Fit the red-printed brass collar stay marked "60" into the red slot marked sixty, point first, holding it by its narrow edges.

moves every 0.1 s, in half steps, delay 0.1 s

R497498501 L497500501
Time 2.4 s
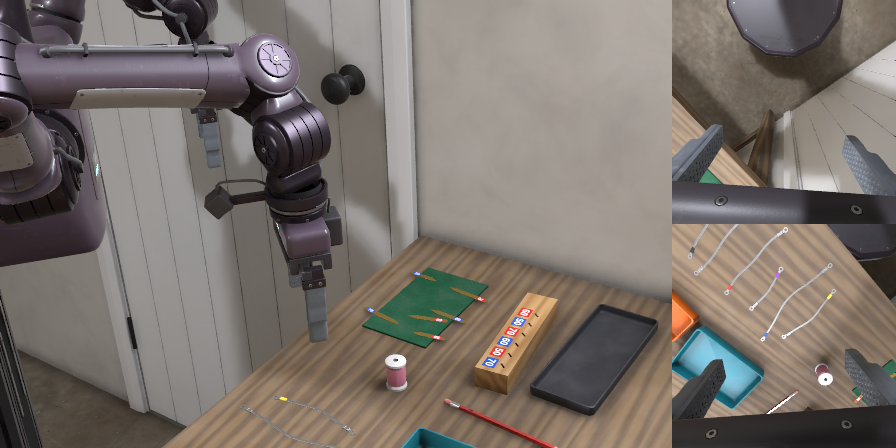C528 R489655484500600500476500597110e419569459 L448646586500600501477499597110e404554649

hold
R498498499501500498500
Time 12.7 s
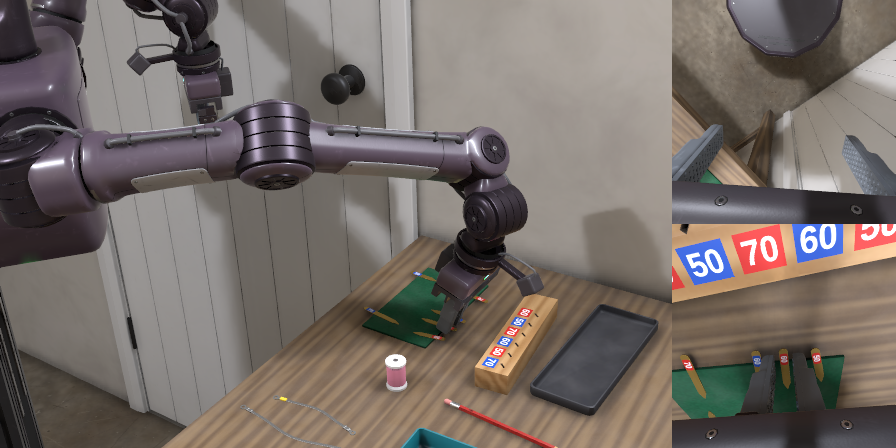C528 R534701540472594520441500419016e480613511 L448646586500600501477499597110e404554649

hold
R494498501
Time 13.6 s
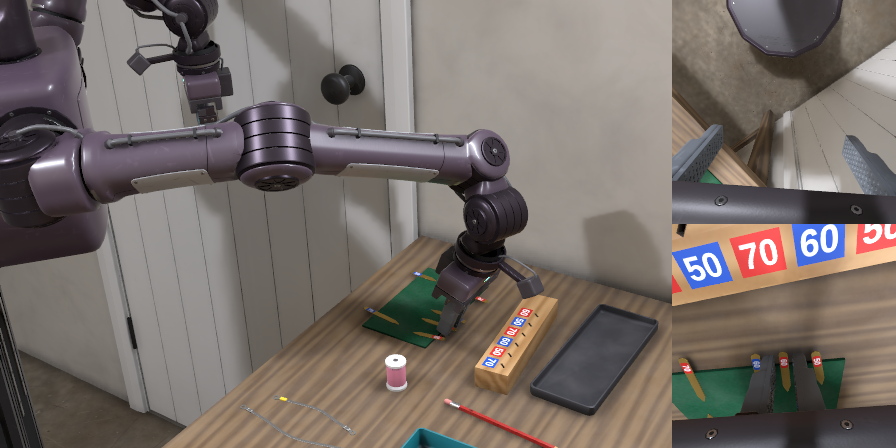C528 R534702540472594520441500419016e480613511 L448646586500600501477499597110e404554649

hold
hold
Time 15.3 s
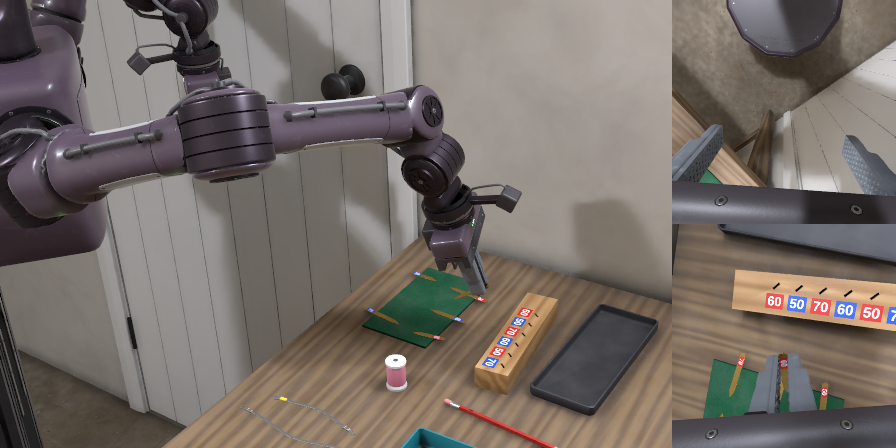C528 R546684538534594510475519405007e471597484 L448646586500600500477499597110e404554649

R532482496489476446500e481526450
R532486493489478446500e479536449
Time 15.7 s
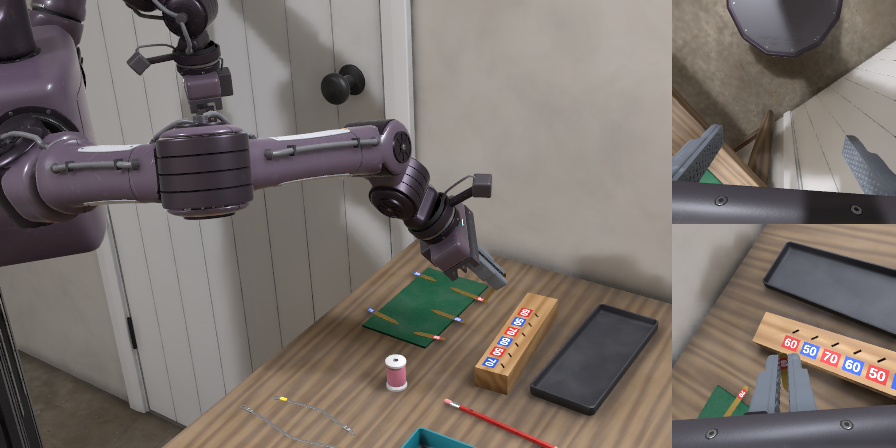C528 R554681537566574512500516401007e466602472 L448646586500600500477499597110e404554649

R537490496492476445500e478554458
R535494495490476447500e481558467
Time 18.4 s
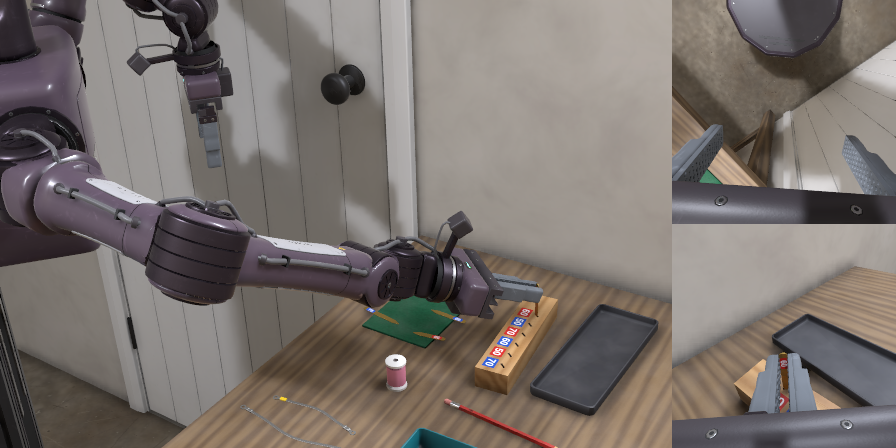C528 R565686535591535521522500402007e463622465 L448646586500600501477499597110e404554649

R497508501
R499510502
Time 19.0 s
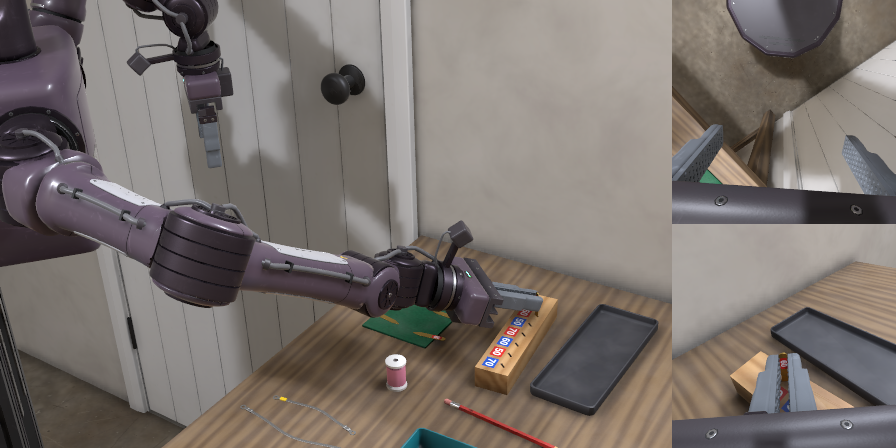C528 R565689535591535521522500402007e463623466 L448646586500600501477499597110e404554649

R499504502
hold
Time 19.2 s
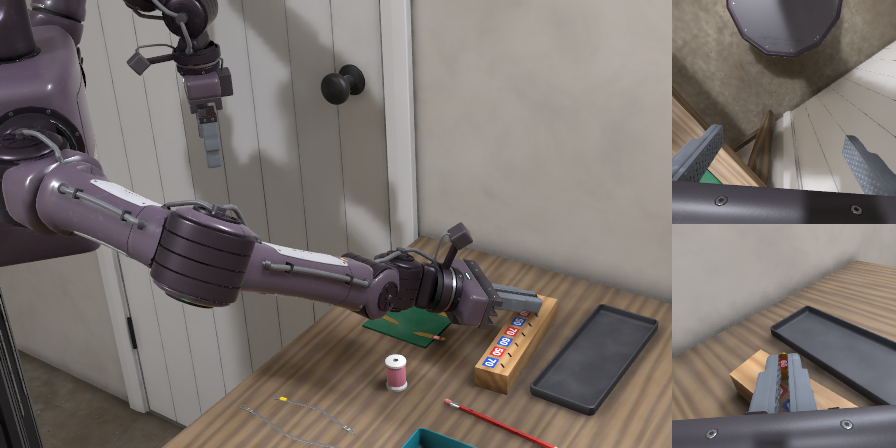C528 R565690535591535521522500402007e464623466 L448646586500600501477499597110e404554649

R497504501
hold
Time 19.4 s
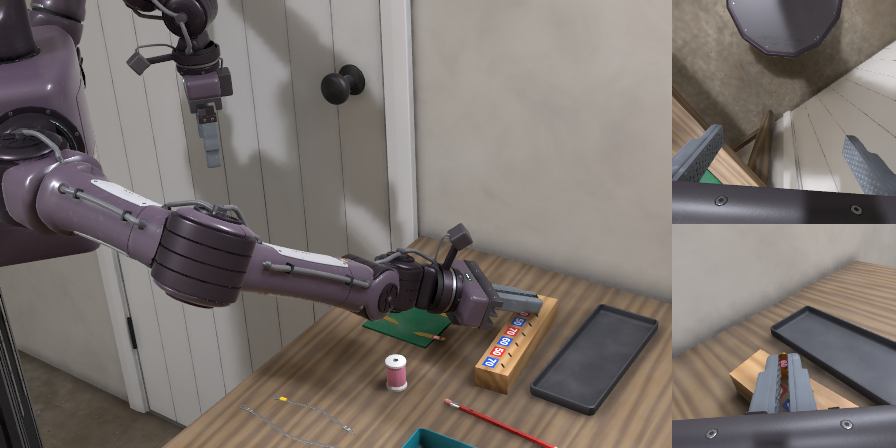C528 R565690535592534521522500402007e464624466 L448646586500600501477499597110e404554649

hold
R499498502500500500500
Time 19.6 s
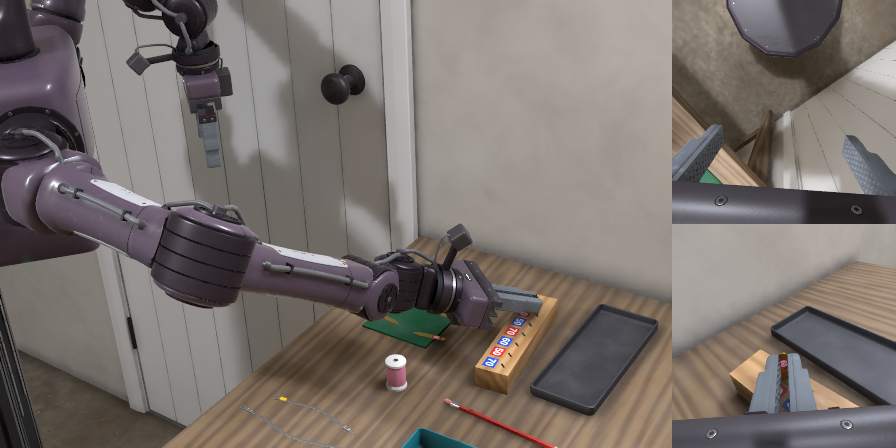C528 R565690535592534521522500402007e464624466 L448646586500600501477499597110e404554649

hold
hold
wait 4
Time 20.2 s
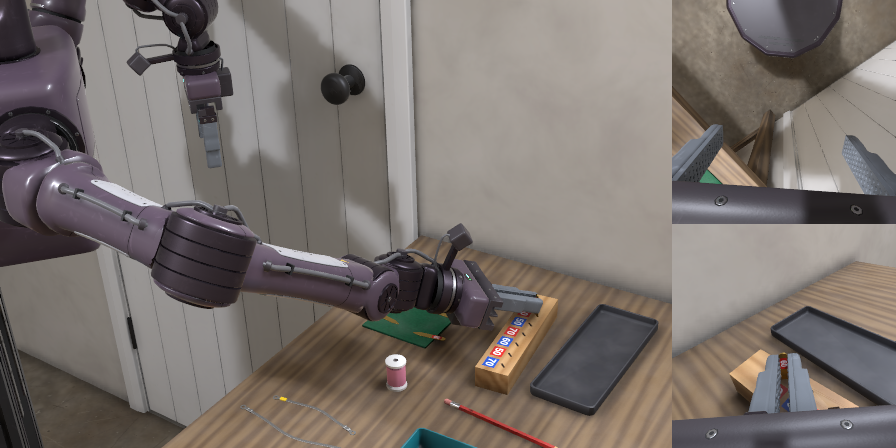C528 R565690535592534521522500402007e464624466 L448646586500600501477499597110e404554649

hold
R497498501500500500515
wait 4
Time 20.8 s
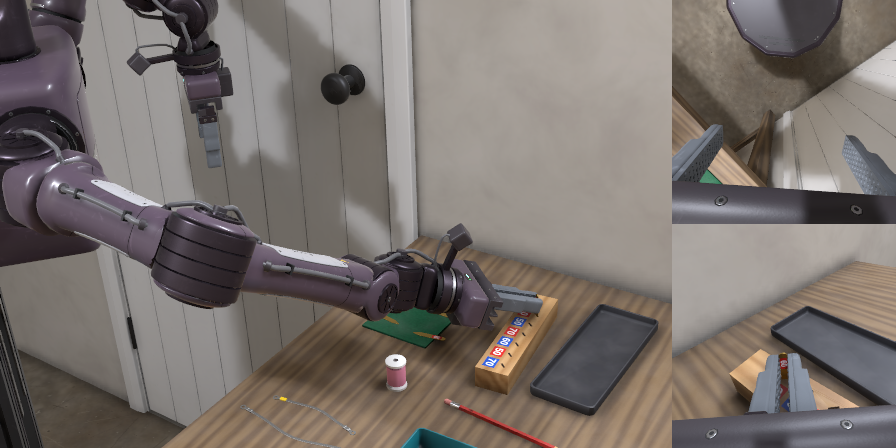C528 R565690535592534521522500402008e464624466 L448646586500600501477499597110e404554649

R499496502
R496494502500500500540
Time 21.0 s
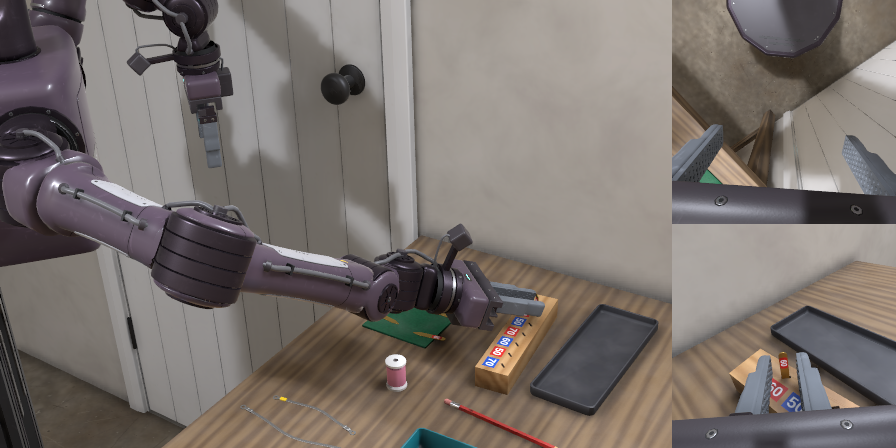C528 R565690535592534521522500402022e464624466 L448646586500600501477499597110e404554649

R486484500499500502540
R476468496499500502540
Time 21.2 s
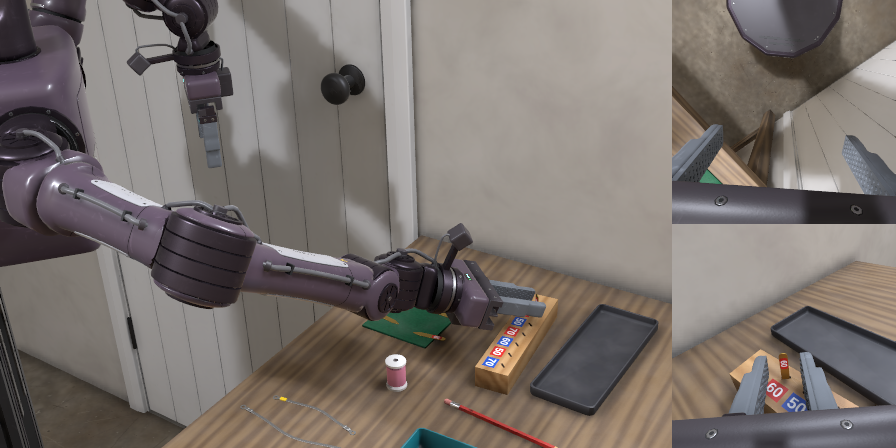C528 R565690535592534521522500402036e464624466 L448646586500600501477499597110e404554649

R466446493500500500540
R459432493500500500540
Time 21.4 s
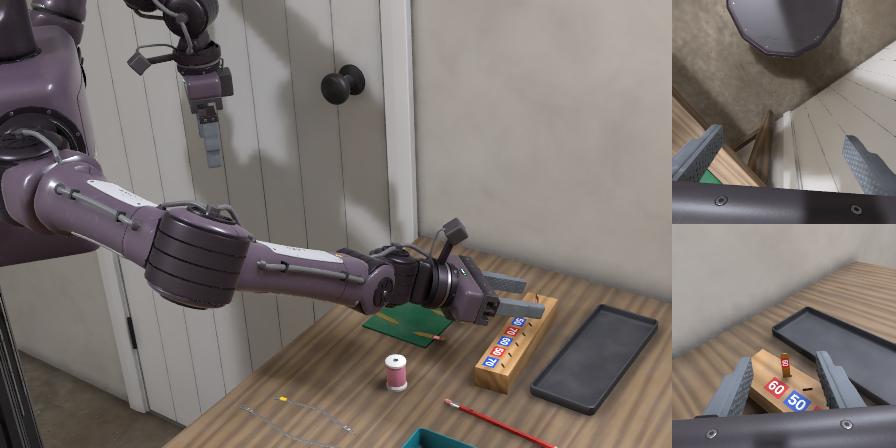C528 R563687535591535520522500402062e462622463 L448646586500600501477499597110e404554649

R459434493498500499540
R466446493498500499533
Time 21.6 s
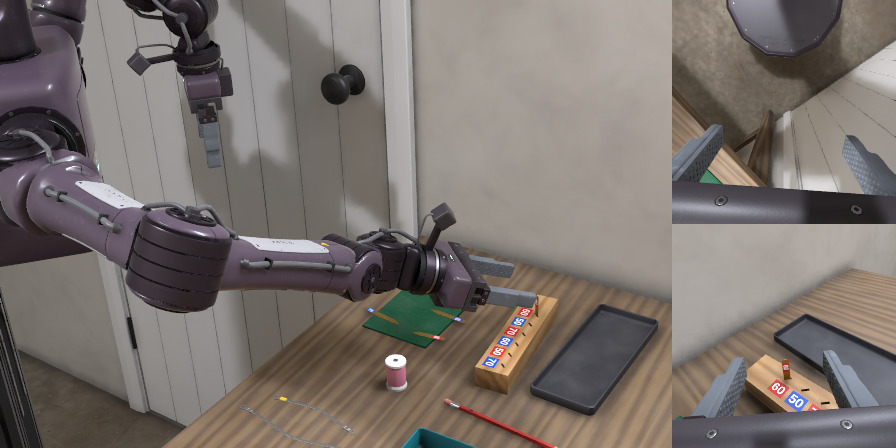C528 R559679534591535521522500402077e457620459 L448646586500600501477499597110e404554649

R476460496
R484470499
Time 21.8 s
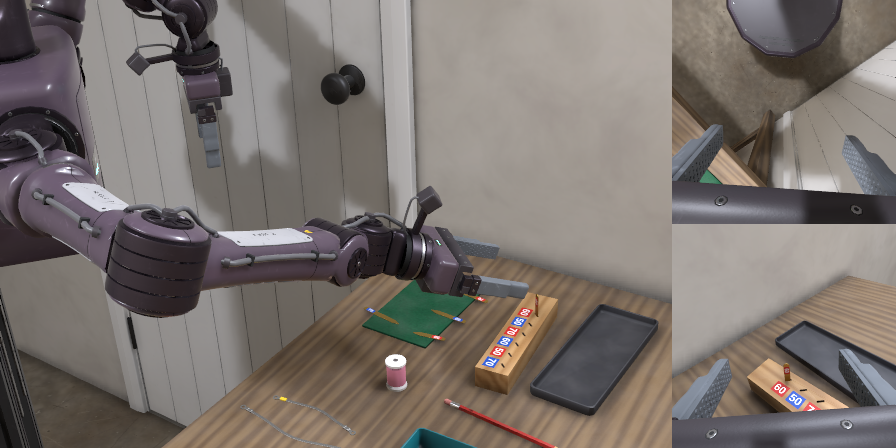C528 R555674533591535520522499402099e453619455 L448646586500600501477499597110e404554649

R490484500
hold
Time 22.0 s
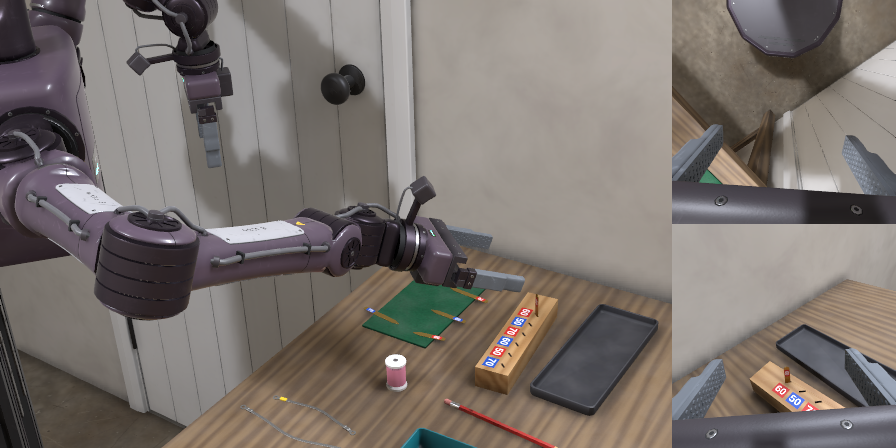C528 R553670532591535520522500402110e451618454 L448646586500600501477499597110e404554649

hold
hold
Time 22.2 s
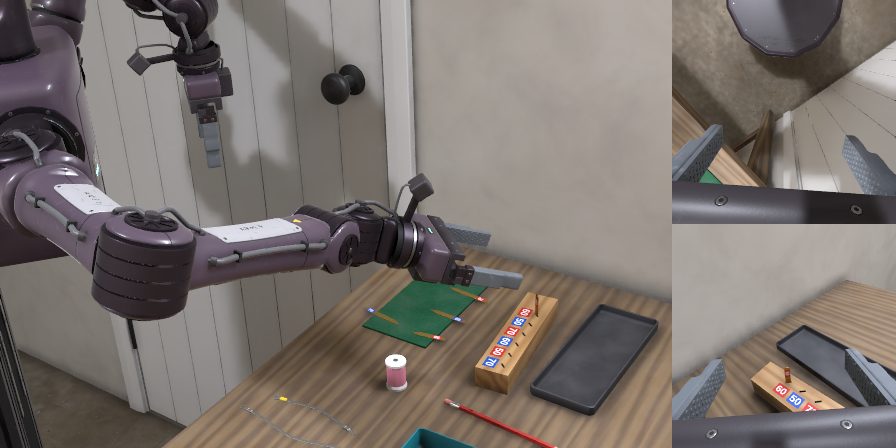C528 R553669532591535520522500402110e451618453 L448646586500600501477499597110e404554649

hold
hold
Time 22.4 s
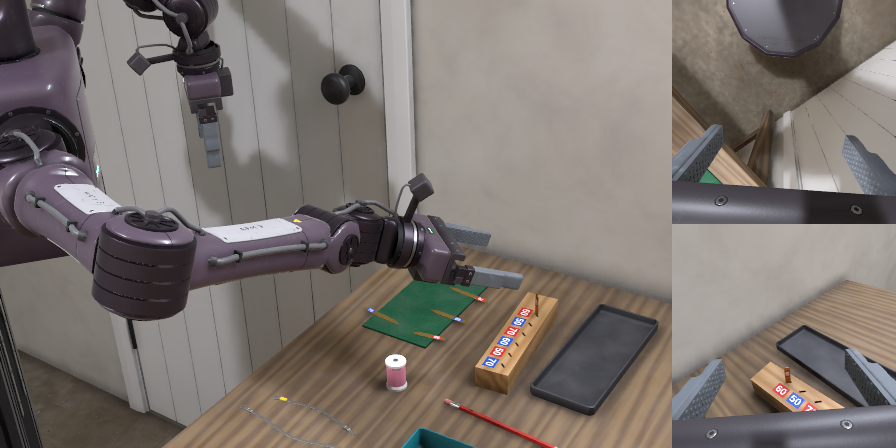C528 R553669532591535520522500402110e451618454 L448646586500600501477499597110e404554649

hold
hold
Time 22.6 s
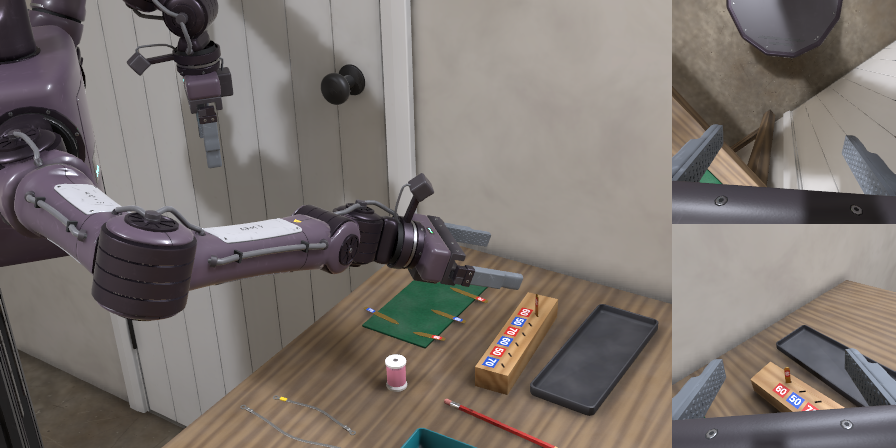C528 R553670532591535520522500402110e451618454 L448646586500600501477499597110e404554649

hold
hold
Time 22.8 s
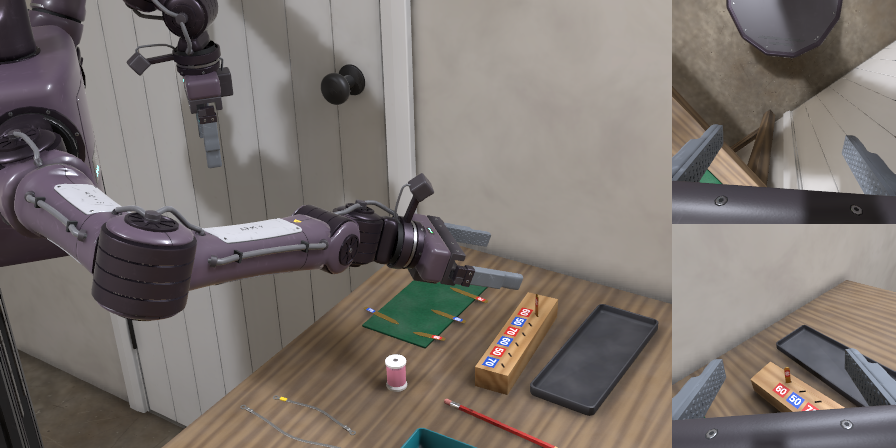C528 R553670532591535520522500402110e451618454 L448646586500600501477499597110e404554649

done
